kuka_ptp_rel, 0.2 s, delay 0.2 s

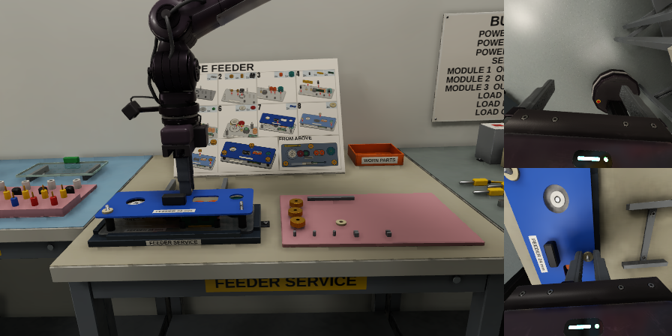R joints 62 23 -90 65 -68 -18 88, 511 -131 62, 0 0 -100, 64 -77 0, 17. L joints 74 59 -94 85 -72 -7 115, 486 356 158, 0 0 -100, 0 -100 0, 110. Torso joints 945. Base. Camera -14 278 307, 63 -71 -31, -76 -65 -4

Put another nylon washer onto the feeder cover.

R: PTP_REL {A1 0.05, A2 0.09, A3 0.06, A4 0.30, A5 -0.16, A6 -0.08, A7 0.20}
R: GRIP(28.9)
